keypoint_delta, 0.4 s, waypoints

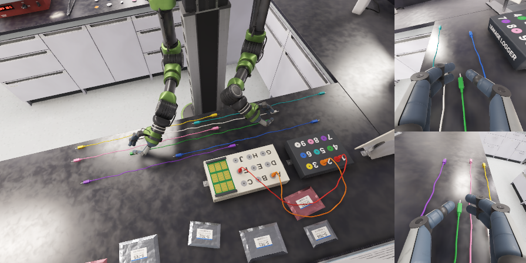R -337 856 437, -83 52 -19, -35 -23 91, 20, tips 0 -19 145, 12 18 147, -12 18 146. L 295 856 588, 83 52 20, 9 23 -97, 20, tips 0 19 145, 12 -18 147, -12 -18 146. Base. Camera 920, -5 86 51, 100 6 0

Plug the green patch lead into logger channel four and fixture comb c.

R490510502499500500499500500t500500500i500500500m500500500 L496509504497501505498503496t500500500i500500500m500500500 B500500500
